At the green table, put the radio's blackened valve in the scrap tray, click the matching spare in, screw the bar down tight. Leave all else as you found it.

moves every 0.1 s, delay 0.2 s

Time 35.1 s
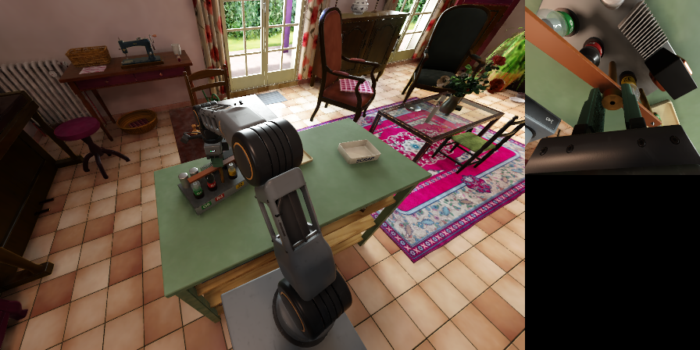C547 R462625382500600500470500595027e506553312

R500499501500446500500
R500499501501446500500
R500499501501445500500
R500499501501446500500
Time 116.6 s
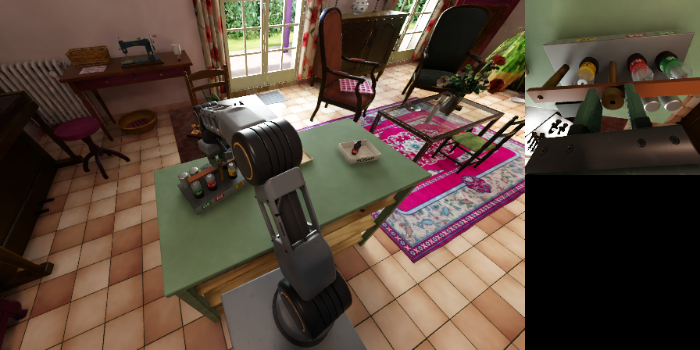C547 R462625382500600500448500415034e506554312

R500500500500445500500
R500500500500446500500
R500500500500446500500
R500499500500446500500
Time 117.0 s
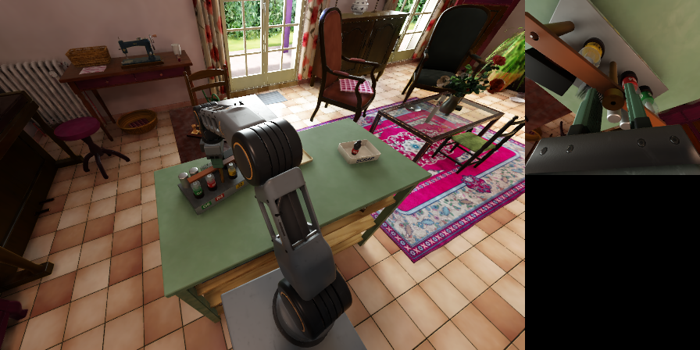C547 R462625382500600500528500404034e506554312

R500500500500446500500
R500500500500446500500
R500500500500446500500
R500500500500445500500
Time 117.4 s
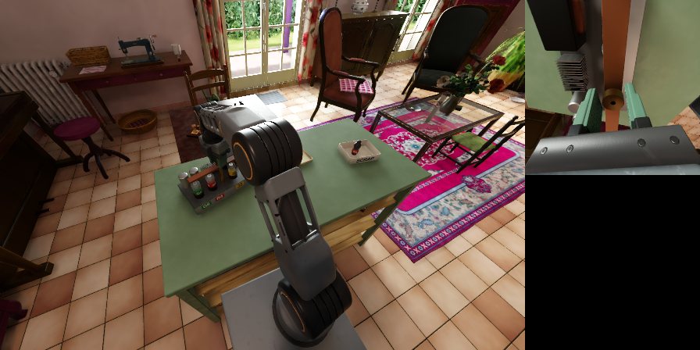C547 R462625382500600500590500456034e506554312

R500500500500450499485
R500500500500471500500
R500500500500496500500
R501500500500524500500
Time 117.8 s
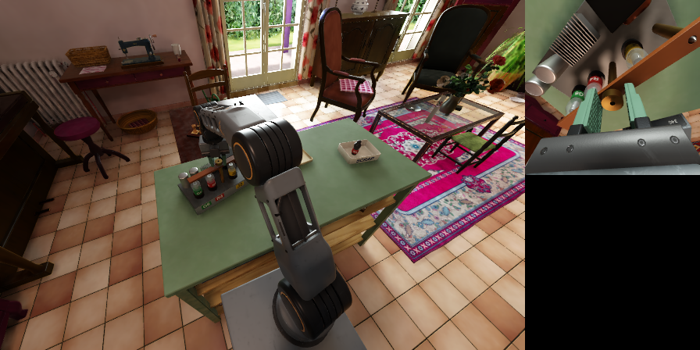C547 R462625382500600500597500525034e506554312

R500500500500545500500
R500500500500553500500
R500500500500554500500
R500500500500554500500
